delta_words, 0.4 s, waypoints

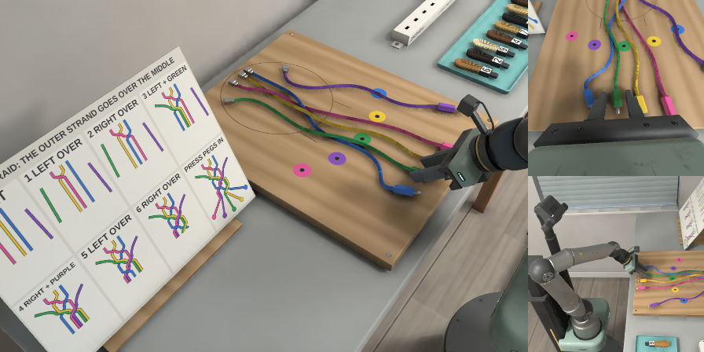R 285 727 660, -55 73 40, 58 0 81, 34. Camera 751, 0 75 66, 100 0 0

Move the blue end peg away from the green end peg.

R left 13 up 28 near 18 ccw 9
